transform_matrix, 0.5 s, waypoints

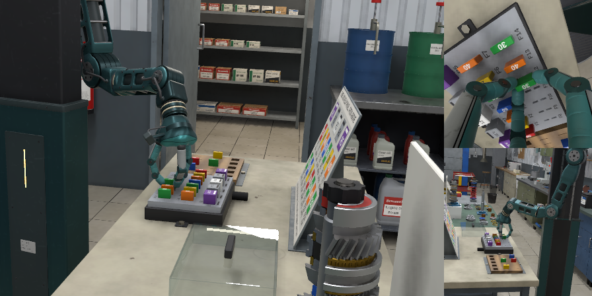R -107 -382 70, 1 -1 -100, 74 68 -1, 18, tips 0 -10 152, 27 16 151, -9 5 152. Base. Camera -1278 -896 480, 92 31 -25, 33 -94 5
matrix: -0.676 0.737 0.006 -0.107 0.737 0.676 -0.015 -0.382 -0.015 -0.005 -1.000 0.070; gripper: 0.018; thumb: 0.000 -0.010 0.152; index: 0.027 0.016 0.151; middle: -0.009 0.005 0.152
base: 0.000 0.000 0.000

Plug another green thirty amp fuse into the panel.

matrix: -0.676 0.737 0.016 -0.106 0.735 0.675 -0.062 -0.380 -0.056 -0.030 -0.998 0.057; gripper: 0.003; thumb: 0.000 0.010 0.139; index: 0.000 -0.001 0.136; middle: 0.017 -0.009 0.131
